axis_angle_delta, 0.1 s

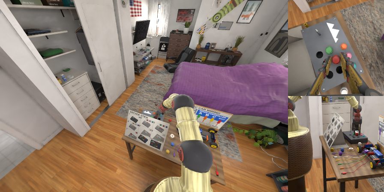R 774 45 93, 23 26 -94, 75 -66 1, 33. Base. Camera 67 191 1020, 75 0 -66, 0 -100 0

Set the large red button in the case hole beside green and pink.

position: 0.0 0.0 -0.5; rotation: -0.86 -0.38 0.34 0.1; gripper: 2.8
base: 0.0 0.0 0.0
